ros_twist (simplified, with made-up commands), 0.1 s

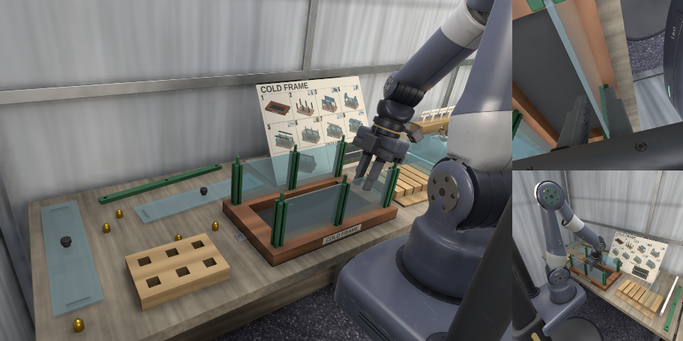R 298 -31 126, 0 29 -96, -100 0 0, 20. Base. Camera -154 569 504, 74 -49 -46, -53 -85 6

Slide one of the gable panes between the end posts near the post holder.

twist: {linear: {x: 0.003, y: -0.004, z: 0.052}, angular: {x: 0.00, y: 0.00, z: 0.00}}
gripper: {position: 0.020}
cmd_vel: {linear: {x: 0.000, y: 0.000}, angular: {z: 0.00}}
